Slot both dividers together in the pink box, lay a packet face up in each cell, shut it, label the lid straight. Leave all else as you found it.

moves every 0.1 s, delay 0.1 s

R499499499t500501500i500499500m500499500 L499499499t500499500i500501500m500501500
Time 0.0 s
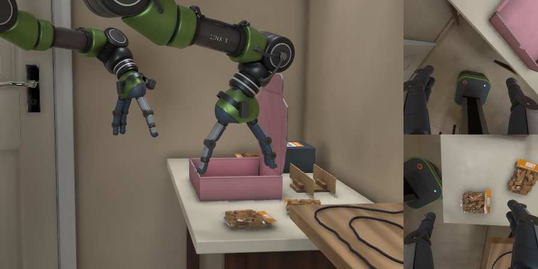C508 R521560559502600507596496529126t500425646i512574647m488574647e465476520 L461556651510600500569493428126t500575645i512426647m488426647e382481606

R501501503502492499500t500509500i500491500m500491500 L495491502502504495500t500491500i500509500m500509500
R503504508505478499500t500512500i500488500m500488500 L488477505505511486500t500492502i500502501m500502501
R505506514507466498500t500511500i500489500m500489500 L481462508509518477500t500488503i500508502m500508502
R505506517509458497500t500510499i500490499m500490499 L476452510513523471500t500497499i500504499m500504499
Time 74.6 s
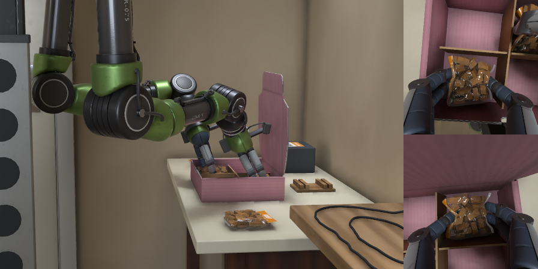C508 R538583623542591505512500401050t500466646i512533647m488534647e464531534 L511584648534594504511500401049t500534646i512467647m488468646e410529630

R500496500 L500496499m500496500
R500493500t500495499i500504500m500505499 L500494499t500505499i500496500m500494500
R499491499t500496499 L499491499t500503500
R499491499t500496500i500504500m500505500 L499490499t500504500i500496500m500493500
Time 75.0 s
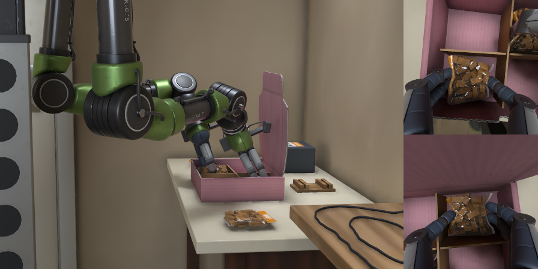C508 R538582623542591505512500401058t500461645i512536647m488537647e464531534 L511583648534594504511500401056t500538645i512464646m488464646e410529630

R499490499t500498500i500504500m500505500 L499490499i500497500
R499489499t500497500i500505500m500507500 L499490500t500504500i500496500m500492500
R500488499i500504500m500507500 L499489500i500497500
R500488499t500497500i500504500m500508500 L500488500t500504500i500496500m500492500
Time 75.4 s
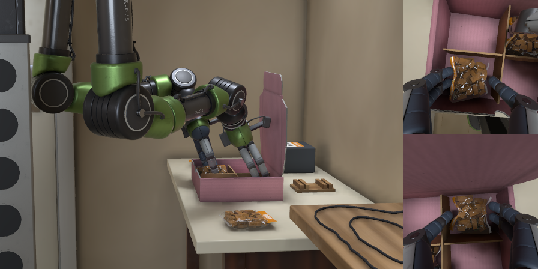C508 R538579623542591505512500401066t500458645i512541647m488541646e464531534 L511579648534594504511500401065t500541645i512460646m488458647e410529630

R500487500t500496500i500505500m500509500 L500486500t500504500i500496500m500492500
R499487500m500504500 L500486500
R499489500i500502500m500499500 L499490499m500501500
Lm500504500
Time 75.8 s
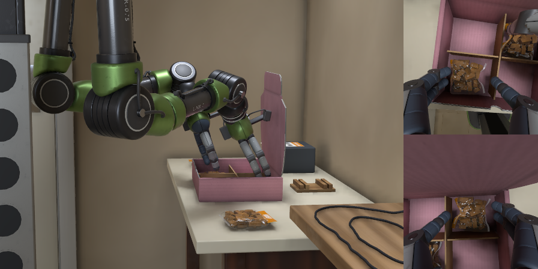C508 R538575623542591505512500401076t500454645i512545647m488549647e464531534 L511575648534594504511500401075t500545645i512456646m488451647e411530631

Rm500497500 L499498499
hold
hold
Lm500501500
hold
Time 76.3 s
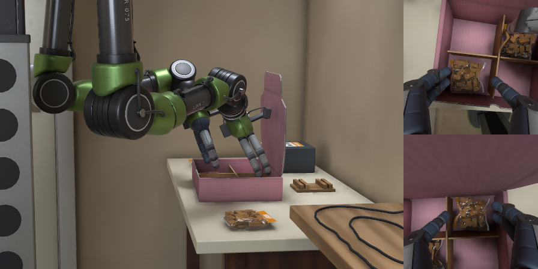C508 R538574623542591505512500401075t500454645i512545647m488546647e465531534 L511574648534594504511500401073t500546645i512456646m488455647e411530631

hold
hold
hold
hold
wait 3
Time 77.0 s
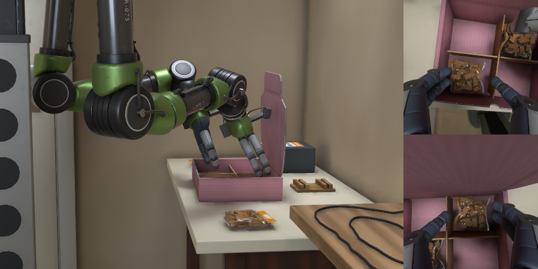C508 R538574623542591505512500401075t500454645i512545647m488546647e465531534 L511574648534594504511500401073t500546645i512456646m488455647e411530631

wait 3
L499498500
R499495499e500496500 L499494500e501496500
R499488499e500488500 L499487500e501488500
R499479499e500480500 L499479499e501480500
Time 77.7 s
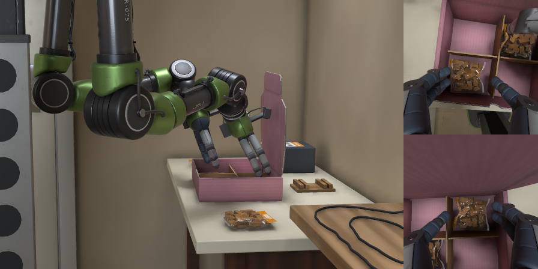C508 R538574623542591505512500401075t500454645i512545647m488546647e464530534 L511574648534594504511500401073t500546645i512456646m488455647e411529631

R500471499e501475501 L499472499e501475500
R500466500e501473501 L499467499e501474501
R500467500e501473501 L499468499e501473501
R499471500e501473501 L500471499e501473501
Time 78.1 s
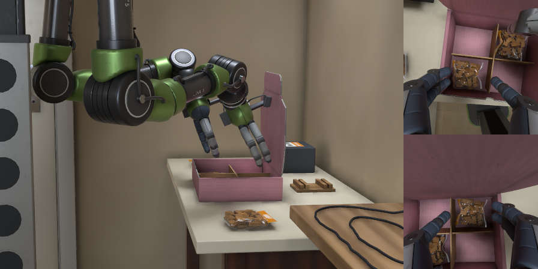C508 R538565622542591505512500401075t500454645i512545647m488546647e465523534 L511566648534594504511500401073t500546645i512456646m488455647e411522631

R499474499e500473500 L500473499e501473500
R499473499e500473500 L499473500e501473500
R499472499e500473500 L499472500e500473500
R499472499e500473500 L499473500e500473500
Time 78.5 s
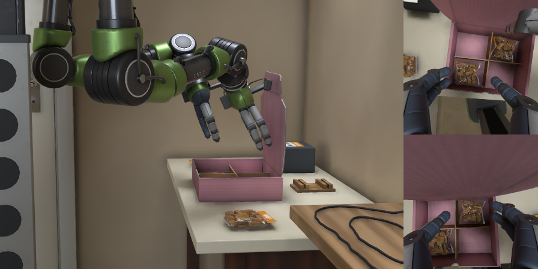C508 R538556623542591505512500401075t500454645i512545647m488546647e465514534 L511556648534594504511500401073t500546645i512456646m488455647e411513631

R499474499e500473500 L499474499e500473500
R499475500e500473500 L499474499e500473500
R499478500e500473500 L499478499e500473500
R499484500e500478500 L499484499e500478500
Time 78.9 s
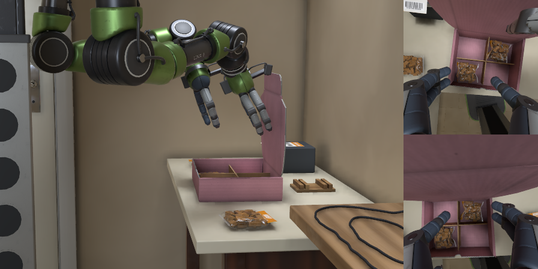C508 R538547622542591505512500401075t500453645i512545647m488546647e465505534 L511547648534594504511500401073t500546645i512456646m488455647e411504631

hold
hold
hold
hold
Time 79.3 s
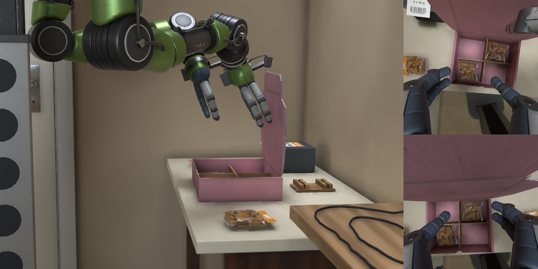C508 R538543623542591505512500401075t500453645i512545647m488546647e465499534 L511543648534594504511500401073t500546645i512456646m488455647e411498631

B498503500
B492511499
B483524498
L496499502 B475536497
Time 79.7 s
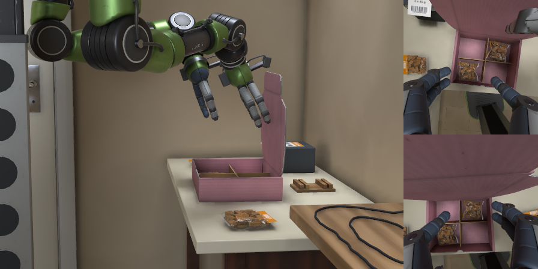C508 R537543624542591505511500401075t500453645i512545647m488546647e463500535 L509543649534594504511500401073t500546645i512456646m488455647e409498632

B470544497
B468546497
B469544497
B474536497
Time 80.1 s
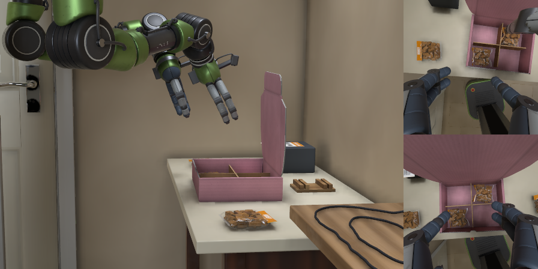C508 R516543636543590504511500401075t500453645i512545647m488546647e445500546 L490543662534594503510500401073t500546645i512456646m488455647e392498643

B482525497
R505501495 B492512499
hold
hold
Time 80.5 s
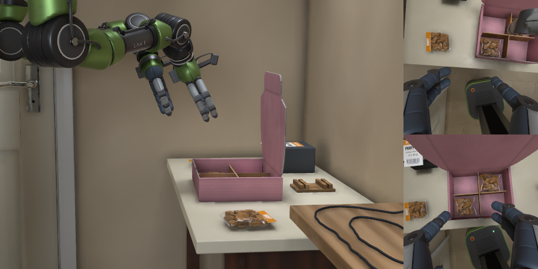C508 R507542642543590504510500401075t500453645i512545647m488546647e433500554 L481543668535594503510500400073t500546645i512456646m488455647e381498652

hold
hold
hold
hold
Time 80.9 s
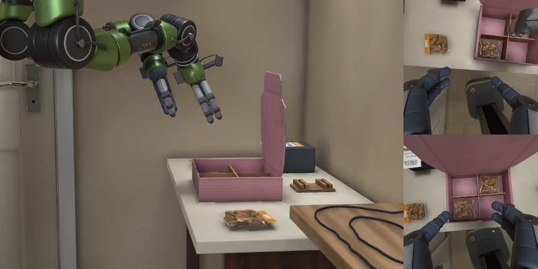C508 R509543641542591504510500401075t500453645i512545647m488546647e434500554 L483543667534594503510500400073t500546645i512456646m488455647e381498651

hold
hold
hold
R505506481504508503500t500493500i500507500m500506500 L508509511500499501500t500506500i500493500m500494500
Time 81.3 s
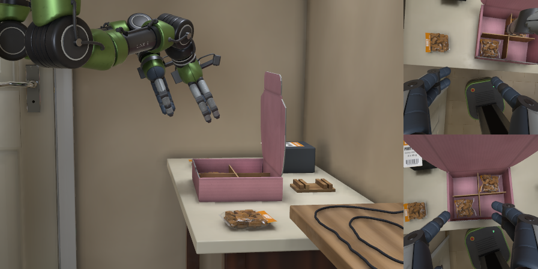C508 R508543642542591504510500401075t500453645i512545647m488546647e433500554 L482543667534594503510500400073t500546645i512456646m488455647e381498652

R508511463508516506500t500485500i500515500m500514500 L515518525500498502500t500515500i500485500m500486500
R512517446511524510500t500485500i500515500m500515500 L523528539500497503500t500516500i500483500m500484500
R515519439512527511500 L528532546499497504500
R516521435512529512500 L531535550499496504500
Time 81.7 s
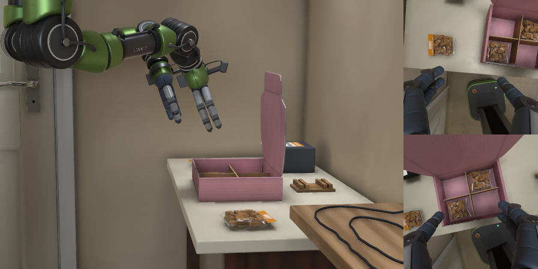C508 R512548627534594506487511401104t500439645i512560647m488560647e427499548 L489551678531595503512500401104t500561645i512440647m488440647e392499655

R517522433511530512500 L533536552500496504500t500502500
R516522433510531512500i500501500 L532536552500496504500
R516522433509532512500 L531535551500496503500
R516522434508532512500 L528532547500497503500
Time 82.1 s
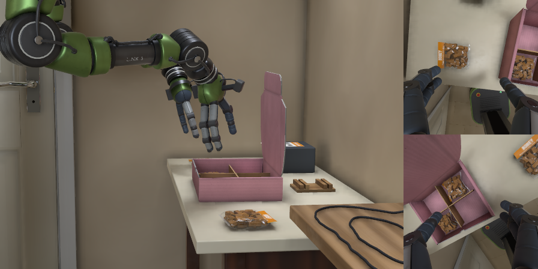C508 R517554608524597508456518412107t500437645i512561647m488561647e421499546 L499562693527596504516499401107t500563645i512438647m488439647e405499663

R516522434507532512500 L524528540501497503500
R516522434506532513500 L515518526
R516522433505532513500 L507508512
R517522433504532513500
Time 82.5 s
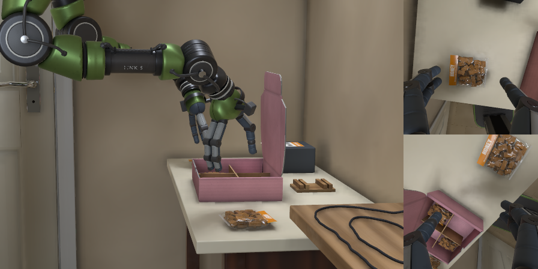C508 R522562586513599510425516436107t500437645i512562647m488561647e418498549 L506571706524597505519500402108t500563645i512438647m488439647e420494674

R516522433503531513500 L500499500
R516520437502530513500
R514518444501527512500
R510512462500518508500
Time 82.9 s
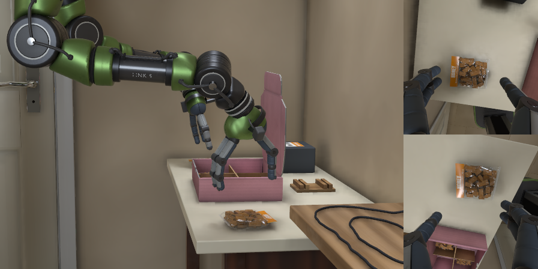C508 R527569564501599513406505467107t500437645i512562647m488561647e423499553 L507571706524597505519500402108t500563645i512438647m488439647e421494674

R505506480499509504500
hold
hold
hold
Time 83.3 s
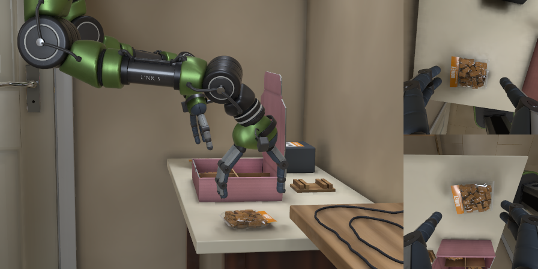C508 R529572557497599513402500479107t500437645i512562647m488561647e428499554 L507572706524597505519500402108t500563645i512438647m488439647e421494674

hold
hold
hold
L499500500
hold
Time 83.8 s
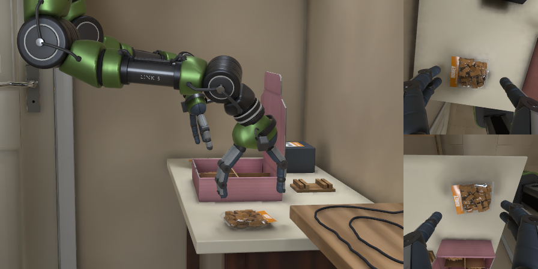C508 R529572557497599512402500479107t500437645i512562647m488561647e428499554 L507572706524597505519500402108t500563645i512438647m488439647e421494674

hold
R497510499 L498510502499498500500
R496521499500499500500 L498521503499497500500
R495529498 L498529503499496500500
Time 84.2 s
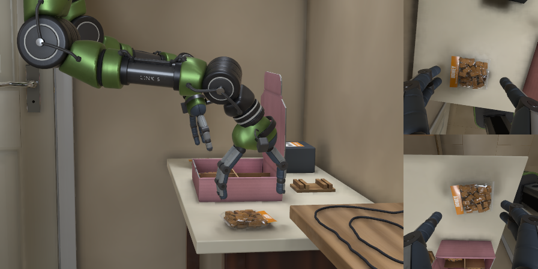C508 R528573557497599512402500478107t500437645i512562647m488561647e428499554 L507573706524597505520500402108t500563645i512438647m488439647e421494675

R496530498 L499530502
R497528499 L499528501
R498524499 L499524501
R498516500 L498516500
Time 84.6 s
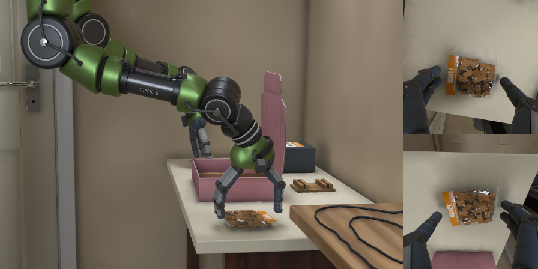C508 R528583556497599512403500478107t500437645i512562647m488561647e430500553 L507583707523597505523499403108t500563645i512438647m488439647e424492677

L499507500
hold
Rt500505500i500497500m500496500 Lt500495500i500504500m500504500
Rt500513500i500489500m500488500 Lt500487500i500512500m500512500
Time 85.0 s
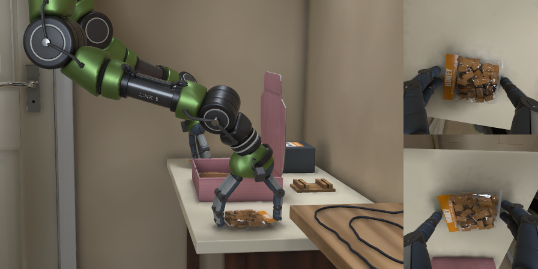C508 R527586556497599512403500478107t500438645i512562647m488561647e431500553 L507586707523597505523499403107t500563645i512438647m488439647e426491679

Ri500489500 Lt500487500i500512500
Rt500512500i500489500m500488500 Lt500487500i500512500m500512500
Rt500512500i500489500m500488500 Lt500487500i500512500m500512500
Rt500513500i500488500m500488500 Lt500487500i500512500m500512500
